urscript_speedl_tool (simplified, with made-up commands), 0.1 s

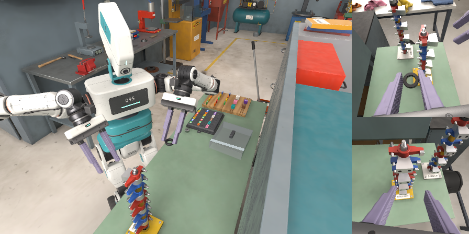R -239 555 497, 44 82 -37, -64 0 -77, 60. L -24 509 574, -26 73 -63, -93 0 38, 33. Base. Camera 917, 0 58 82, 100 0 0

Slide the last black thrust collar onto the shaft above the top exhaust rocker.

right: speedl(in_tool([0.000, 0.000, 0.000, 0.00, 0.00, 0.00]), a=5)
right: rq_move(135)
left: speedl(in_tool([0.195, 0.059, 0.097, -0.38, -0.01, 0.39]), a=5)
left: rq_move(254)
set_base([0.000, 0.000, 0.00])
